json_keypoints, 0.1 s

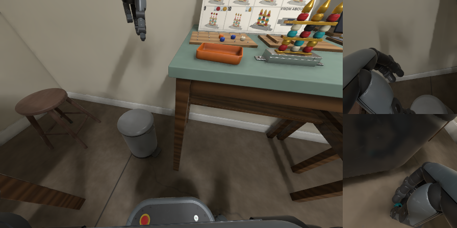R 113 -273 16, 0 0 -100, 82 57 0, 7, tips 17 35 124, 24 58 124, 6 60 125, -13 41 59. L 601 80 883, 1 0 -100, -98 -21 -1, 63, tips 16 -7 123, 27 -86 125, 6 -86 124, -13 -40 66. Base. Head -2 46. Camera 130 -2 968, 69 -3 -72, -4 -100 0
{"right": {"points": [112.5, -272.6, 136.4, 101.7, -280.6, 16.3, 123.9, -265.1, 16.4], "thumb": [17.3, 35.1, 123.5], "index": [24.4, 57.5, 124.5], "middle": [5.6, 59.8, 124.6], "ring": [-13.3, 40.6, 59.3]}, "left": {"points": [599.9, 80.3, 1002.5, 560.2, 71.7, 882.3, 640.9, 89.2, 882.7], "thumb": [16.4, -6.8, 123.4], "index": [27.1, -85.7, 124.6], "middle": [5.6, -86.0, 124.3], "ring": [-13.1, -40.3, 66.2]}, "base": [0.0, 0.0, 0.000], "head": [-0.036, 0.804]}

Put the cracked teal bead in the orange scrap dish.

{"right": {"points": [112.3, -272.7, 140.3, 104.6, -278.5, 20.2, 121.0, -267.1, 20.3], "thumb": [17.8, 39.3, 122.3], "index": [24.7, 56.7, 123.8], "middle": [5.6, 56.9, 123.6], "ring": [-13.3, 41.5, 58.8]}, "left": {"points": [600.3, 79.8, 1002.6, 560.4, 71.1, 882.5, 640.9, 88.7, 882.8], "thumb": [16.5, -7.6, 123.4], "index": [27.2, -85.7, 124.6], "middle": [5.6, -85.8, 124.2], "ring": [-13.4, -40.9, 65.6]}}
